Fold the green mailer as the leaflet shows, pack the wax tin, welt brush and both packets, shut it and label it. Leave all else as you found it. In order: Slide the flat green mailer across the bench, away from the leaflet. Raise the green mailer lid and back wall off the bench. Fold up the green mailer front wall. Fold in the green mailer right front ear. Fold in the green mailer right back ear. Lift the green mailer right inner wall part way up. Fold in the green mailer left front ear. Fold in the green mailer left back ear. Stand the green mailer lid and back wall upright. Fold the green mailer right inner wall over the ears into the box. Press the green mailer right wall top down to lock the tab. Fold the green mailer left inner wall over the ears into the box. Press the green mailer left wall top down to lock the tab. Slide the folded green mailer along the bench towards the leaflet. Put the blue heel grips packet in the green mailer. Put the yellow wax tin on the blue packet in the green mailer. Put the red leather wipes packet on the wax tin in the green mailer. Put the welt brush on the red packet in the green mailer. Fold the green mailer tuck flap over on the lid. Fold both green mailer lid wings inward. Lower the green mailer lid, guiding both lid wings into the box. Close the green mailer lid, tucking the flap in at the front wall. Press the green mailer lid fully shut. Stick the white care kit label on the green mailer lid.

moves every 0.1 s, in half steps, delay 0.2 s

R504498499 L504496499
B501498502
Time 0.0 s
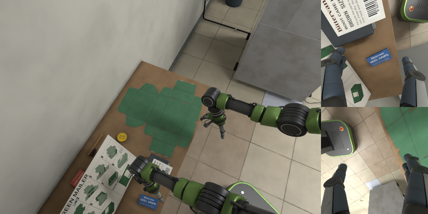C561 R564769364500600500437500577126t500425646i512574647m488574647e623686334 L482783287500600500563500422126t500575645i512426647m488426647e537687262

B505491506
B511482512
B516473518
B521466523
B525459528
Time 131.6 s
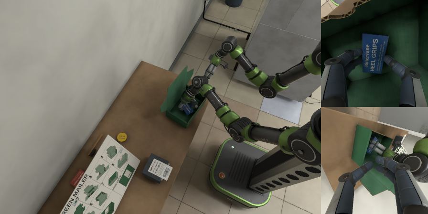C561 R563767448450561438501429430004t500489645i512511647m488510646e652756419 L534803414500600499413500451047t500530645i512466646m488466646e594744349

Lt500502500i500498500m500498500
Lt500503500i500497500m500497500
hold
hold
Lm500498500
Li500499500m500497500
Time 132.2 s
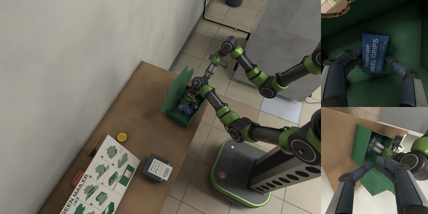C561 R563767448450561438501429430004t500489645i512511647m488510646e652756419 L534804414500600500413500451053t500534645i512463646m488463646e594744349

Li500499500
L501494497
L501472497
L501444497t500503500m500501500
L501418497i500502500m500503500
L501402497
L501396497
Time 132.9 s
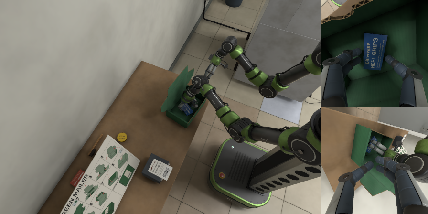C561 R563767448450561438501429430004t500489645i512511647m488510646e652756419 L534796414500600500413499451056t500536645i512463646m488462646e594745348

L499398498t500501500
L501426497
hold
L501482497
hold
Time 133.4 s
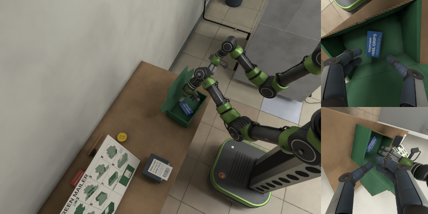C561 R563767448450561438501429430004t500489645i512511647m488510646e652756419 L534781414500600500413500451056t500537645i512464646m488464646e593743350

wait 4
L501500496
hold
hold
L506498448504494499500t500509500i500491500m500492500
L513498401508488497500t500512500i500488500m500488500
L519498361509482497500
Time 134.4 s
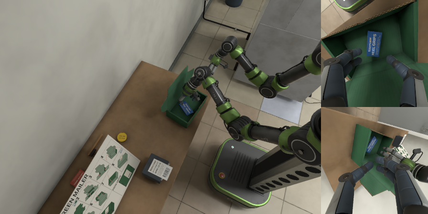C561 R563767448450561438501429430004t500489645i512511647m488510646e652756419 L534781414500600500413500451056t500537645i512464646m488463646e593744349

L525498346511480496500m500494500
L525500342511480496500i500498500
L525500340511480496500
L523502343511480494500
L523502343511478494500
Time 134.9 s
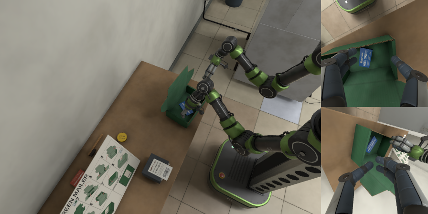C561 R563767447450561438501429430004t500489645i512511647m488510646e652756419 L537781387501600507419505441079t500549645i512452646m488452646e602755327

L523502343510476492500
L525502342510474492500
L526504344510472492500
L528504343510470492500
L530504344508466491500
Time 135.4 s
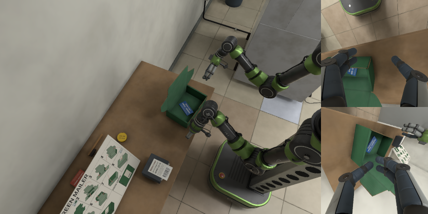C561 R563767448450561438501429430004t500489645i512511647m488510646e652756419 L542781357504599516430514430079t500549645i512452646m488452646e615759309

L532502344507464489500
L533502346505462490500
L533502346505460490500
L533502346503460489500
L533502346501458489500
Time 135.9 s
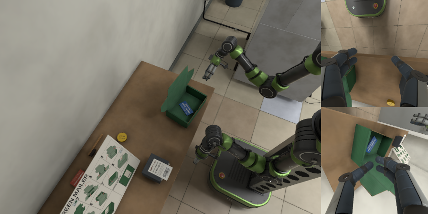C561 R563767447450561438501429430004t500489645i512511647m488510646e652756419 L547782326506597523450523417079t500549645i512452646m488452646e629759302

L533502346499458490500
L533500346499458490500
L533500346497458492500
L535502347498458494500
L533502354497462499500
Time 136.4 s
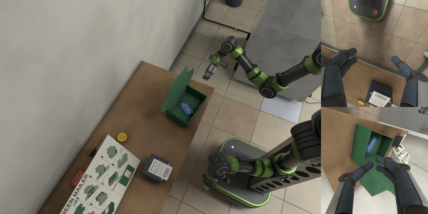C561 R563767447450561438501429430004t500489645i512511647m488510646e652756419 L553782296505596527477527407079t500549645i512452646m488452646e633758307

L533504367496464501500
L528504389496472506500
L522504415496478506500
L513502445496486506500
L507500470
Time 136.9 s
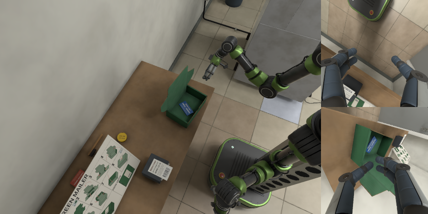C561 R563767447450561438501429430004t500489645i512511647m488510646e652756419 L559783270499596527500527404079t500549645i512452646m488452646e629759311

hold
hold
hold
hold
hold
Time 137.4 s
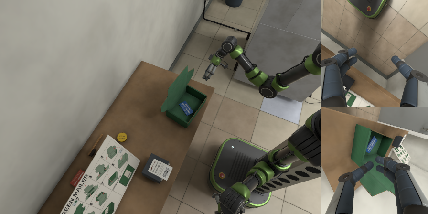C561 R563767447450561438501429430004t500489645i512511647m488510646e652756419 L560783265496597525504525403079t500549645i512452646m488452646e629759311

hold
L503500501
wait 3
R502498499 L502498499
R502488499e500490500 L502490499e497492499
R502472499e500474500 L502472499e497474499
R502452499e498456501 L502454499e497458497
R502440499e497446503 L502440499e495448497
R502434499e497444503 L502434499e494446496
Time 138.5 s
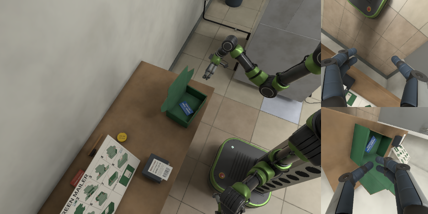C561 R563763447450561438501429430004t500489645i512511647m488510646e652753419 L560779265496597525504525403079t500549645i512452646m488452646e629756311

R502438499e497444503 L502438499e495446497
R502452499e502446499 L502452499e500446500
R502470499e503460497 L502470499e503458501
hold
hold
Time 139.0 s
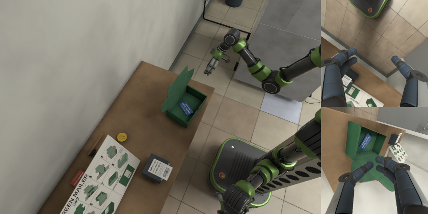C561 R563753447450561438501429430004t500489645i512511647m488510646e652742419 L560769265496597525504525403079t500549645i512452646m488452646e628745311

hold
R502498499
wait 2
B500500499
B503503494
B508508485
B513513474
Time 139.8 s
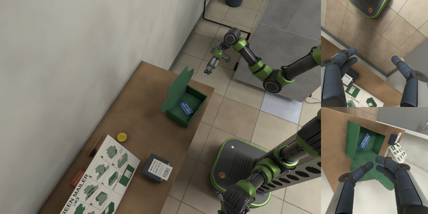C561 R564753448449561439500429430004t500489645i512511647m488510646e652741419 L560768265496597525503525403079t500549645i512452646m488452646e628744311

B518517464
B522522454
L497502499 B527526446
B531529439
B534531433
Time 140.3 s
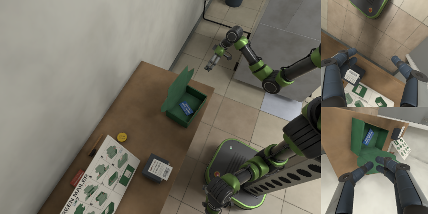C561 R565753456442561445491429430004t500489645i512511647m488510646e649741416 L539768276499597525491525404079t500549645i512452646m488452646e610744313

B537533427
B539535423
B540536421
B540537420
B541537420
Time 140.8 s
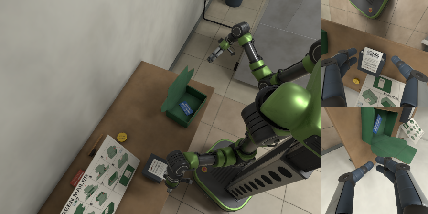C561 R572753474430561463473429435004t500489645i512511647m488510646e642741413 L499769307506597525466525409079t500549645i512452646m488452646e576744324

B540536421
B538534425
L503498500500500500500 B535532430
B532530436
B529527442
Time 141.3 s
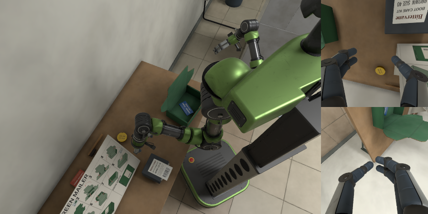C561 R585753490422561485455429446004t500489645i512511647m488510646e635741411 L466769351513597522441525423079t500549645i512452646m488452646e546744345

B525523450
B520519459
B515515469
B510511478
B505505489
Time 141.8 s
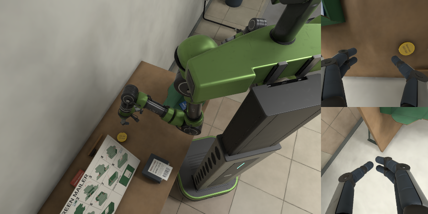C561 R596753498421561500446429455004t500489645i512511647m488510646e630741411 L453769385517597519428525436079t500549645i512452646m488452646e531744362

hold
hold
hold
hold
hold
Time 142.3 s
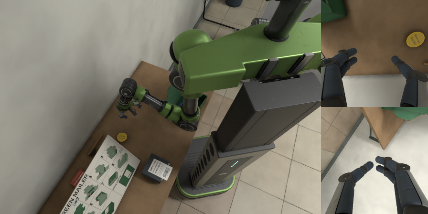C561 R599753499421561502445429457004t500489645i512511647m488510646e630741411 L452768390517597519426525438079t500549645i512452646m488452646e530744364

hold
hold
hold
L498502493500496500500
L481522470491474501500
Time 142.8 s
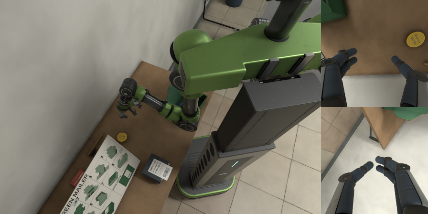C561 R598753499421561502444429457004t500489645i512511647m488510646e630741411 L452769390518597519426525438079t500549645i512452646m488452646e530744364

L459546441482448502500
L441566418477426505500
L435572408474418508500
L435572406473420510500
L440568411473426512500
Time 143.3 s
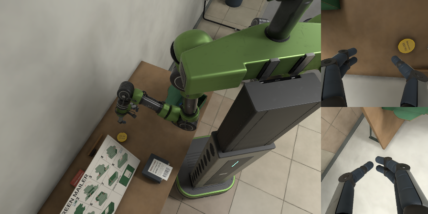C561 R598753499421561502445429457004t500489645i512511647m488510646e630741411 L445776382512598515445519418079t500549645i512452646m488452646e527744366

L450556425476438513500
L461544442480452510500
L477526462487470508500
hold
L496504492
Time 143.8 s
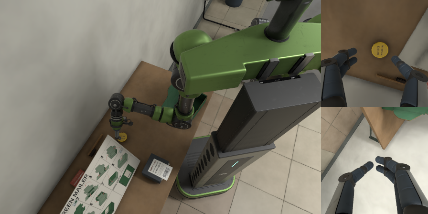C561 R598753499421561502445429457004t500489645i512511647m488510646e630741411 L435788366501600502486502401079t500549645i512452646m488452646e520745367

hold
L501500498
hold
L501502498
L501520498
L499540497
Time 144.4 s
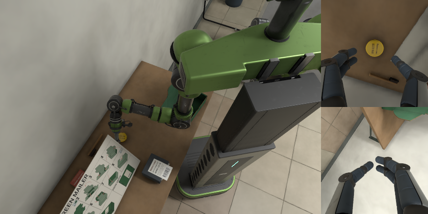C561 R598753499421561502445429457004t500489645i512511647m488510646e630741411 L433789365500600500490500401079t500549645i512452646m488452646e520745367

L499558497
L499564497
L499566497
L501564498
L501546498
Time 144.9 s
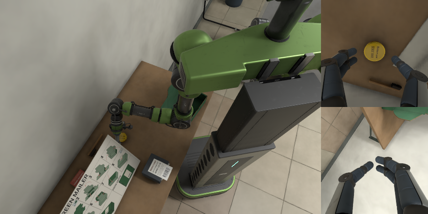C561 R598753499421561502445429457004t500489645i512511647m488510646e630741411 L433799365500600500490500401079t500549645i512452646m488452646e520745367

L501526498
hold
hold
hold
hold
